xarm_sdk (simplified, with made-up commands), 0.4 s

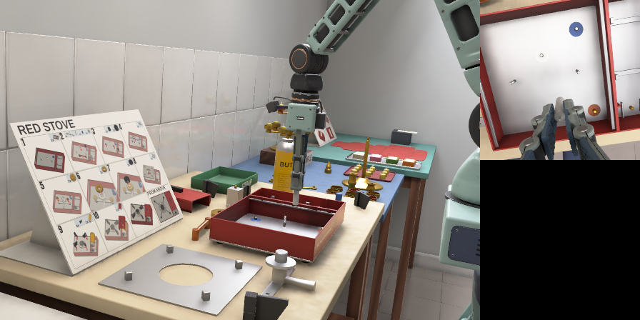R 426 -127 964, -1 0 -100, 11 -99 0, 13. Base. Camera 118 1029 1236, 36 -91 -19, -92 -38 8
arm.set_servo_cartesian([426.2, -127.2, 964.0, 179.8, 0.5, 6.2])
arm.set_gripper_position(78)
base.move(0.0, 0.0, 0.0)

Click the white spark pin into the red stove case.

arm.set_servo_cartesian([494.0, -106.7, 931.2, 180.0, -0.3, 13.6])
arm.set_gripper_position(0)
base.move(0.0, -0.2, 0.0)
